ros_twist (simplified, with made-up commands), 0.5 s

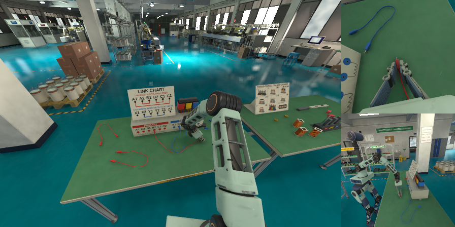R 630 -54 25, 24 -51 -82, -90 -43 0, 12. Base. Camera 6 143 752, 79 7 -61, 9 -100 0

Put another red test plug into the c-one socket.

twist: {linear: {x: -0.009, y: 0.103, z: 0.089}, angular: {x: 0.01, y: -0.01, z: 0.40}}
gripper: {position: 0.000}
cmd_vel: {linear: {x: 0.000, y: 0.000}, angular: {z: 0.000}}
